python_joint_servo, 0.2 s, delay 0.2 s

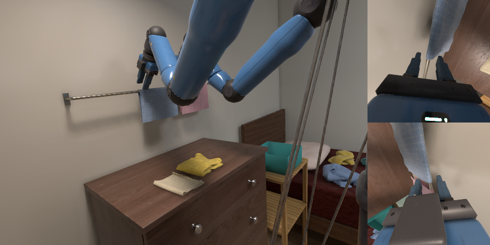R joints -1 45 102 -1 -108 -89, 705 -205 583, 62 0 -79, 79 0 62, 40. L joints -24 50 89 -15 -103 106, 708 -5 582, 61 0 -79, -79 1 -61, 40. Torso joints 843. Base. Camera -98 546 558, 70 -69 -18, -71 -70 -10
right.servo_j([-0.021, 0.780, 1.776, -0.014, -1.890, -1.555])
right.gripper.move(0.040)
left.servo_j([-0.421, 0.876, 1.552, -0.259, -1.802, 1.842])
left.gripper.move(0.040)
torso.move(0.843)
base.move(0.000, 0.000, 0.000)

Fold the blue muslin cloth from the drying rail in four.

right.servo_j([-0.018, 0.788, 1.737, -0.013, -1.879, -1.558])
right.gripper.move(0.037)
left.servo_j([-0.418, 0.885, 1.518, -0.253, -1.796, 1.857])
left.gripper.move(0.037)
